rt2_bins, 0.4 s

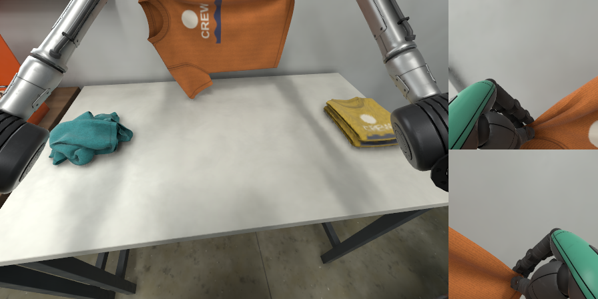R 850 -238 333, 71 6 -70, 70 4 71, 0, tips 17 37 125, 22 51 126, 8 50 126, -12 47 122, -28 49 109. L 822 132 334, 71 5 -71, -70 -5 -71, 0, tips 15 -38 125, 21 -53 126, 3 -52 126, -12 -48 122, -27 -49 109. Base. Head -4 36. Camera 177 -6 422, 67 -6 -74, -7 -100 1

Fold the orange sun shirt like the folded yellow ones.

0 103 126 107 128 129 128 255 128 128 128 128 128 128 128 128 128 128 128 128 128 128 128 103 126 106 127 130 128 255 128 128 128 128 128 128 128 128 128 128 128 128 128 128 128 128 128 128 128 128
